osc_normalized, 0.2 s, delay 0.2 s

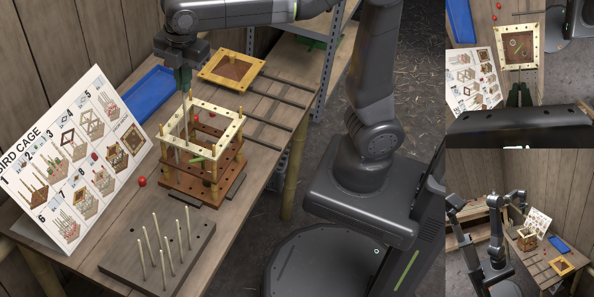R 462 223 359, 1 2 -100, -100 0 -1, 6. Base. Camera 10 929 1081, 30 -60 -75, -89 -45 0

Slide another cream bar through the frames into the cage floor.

[0.000, 0.000, -0.177, 0.000, 0.000, 0.000, 1.00, 0.000, 0.000, 0.000]
